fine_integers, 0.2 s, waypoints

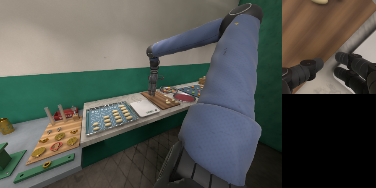R 451 -794 88, 0 1 -100, -18 98 1, 19, tips 0 -21 177, 15 20 178, -15 20 178. Base. Head -56 22. Camera 103 -85 405, 52 -77 -38, -83 -56 0
45081,-79365,8776,-2811,31258,134,1881,0,-2113,17695,1517,2022,17819,-1517,2016,17822,0,0,0,-9801,3878

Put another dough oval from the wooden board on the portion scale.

42825,-84075,8486,-762,31415,-38,1828,0,-2038,17688,1517,2070,17821,-1517,2027,17817,0,-3,1,-9794,3882
